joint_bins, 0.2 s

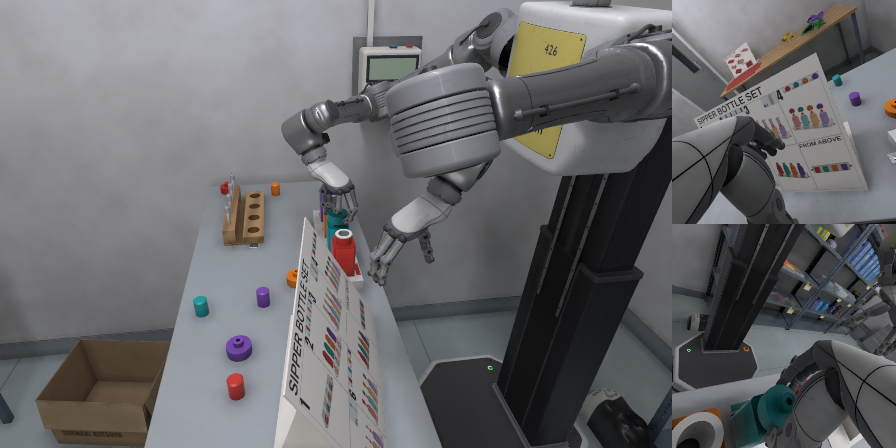R joints 37 46 -44 110 95 -90 -73, 483 -171 150, 0 0 -100, -68 74 0, 48, tips 13 16 134, 25 80 136, 7 81 136, -11 43 71. L joints 83 42 -100 138 -137 98 -42, 403 140 207, 0 0 -100, -94 -34 0, 104, tips 9 10 133, 25 -112 135, 6 -113 135, -11 -113 131. Torso joints 862. Base. Camera 623 790 696, -12 -85 -51, -99 14 1

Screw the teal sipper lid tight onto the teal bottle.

114 134 137 141 115 152 167 76 129 138 126 128 124 127 128 123 126 128 128 126 128 128 128 128 128 128 128 255 128 128 128 128 128 128 128 128 128 128 128 128 128 128 128 128
